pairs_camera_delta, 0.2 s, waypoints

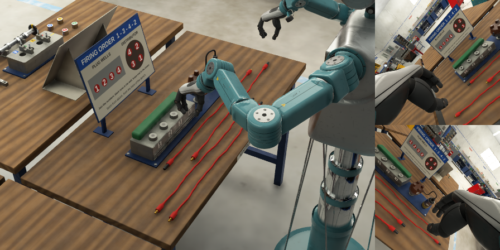R 333 -365 2327, 5 74 67, -87 -30 39, 27, tips 15 26 124, 24 68 125, 6 67 125. L 10 -47 1905, -2 81 59, 87 31 -40, 27, tips 15 -26 124, 24 -68 125, 6 -67 125. Base. Camera 2339, -1 -78 -63

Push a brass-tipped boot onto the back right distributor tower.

R: position x=-11 y=+6 z=-9 rotation rx=+0.4 ry=+0.0 rz=+0.0 grip=-1 thumb thumb_x=+0 thumb_y=+0 thumb_z=+0 index index_x=+0 index_y=+0 index_z=+0 middle middle_x=+0 middle_y=+0 middle_z=+0 | L: position x=-23 y=+34 z=-31 rotation rx=-0.3 ry=-0.3 rz=-0.2 grip=-1 thumb thumb_x=+0 thumb_y=+0 thumb_z=+0 index index_x=+0 index_y=+0 index_z=+0 middle middle_x=+0 middle_y=+0 middle_z=+0 | base forward=+0 left=+0 turn_left=+0.0
